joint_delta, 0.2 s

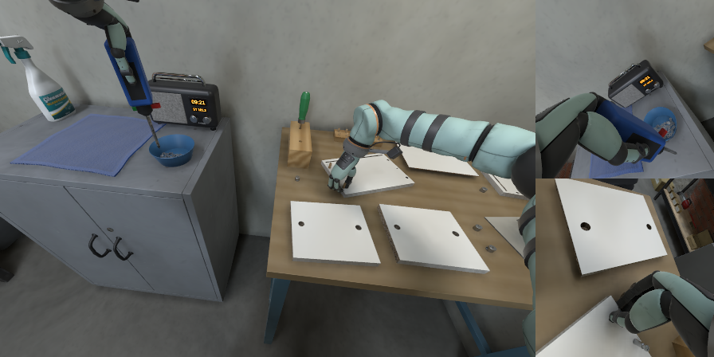R joints 89 75 -84 81 -92 90 73, 539 -356 22, 8 -38 -92, -18 90 -39, 6, tips 16 31 104, 17 51 105, 3 49 105. L joints 112 46 -56 69 107 -113 82, 640 119 310, 1 0 -100, -100 0 -1, 36, tips 18 -14 104, 16 -63 105, 3 -62 105. Torso joints 195. Base. Head -14 32. Camera 179 -21 440, 71 -21 -68, -24 -97 5

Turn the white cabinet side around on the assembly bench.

R498520489509498520409494t499530484i499481491m500490495 L502498500497500499500485t500480496i501515497m500507498 B500500500
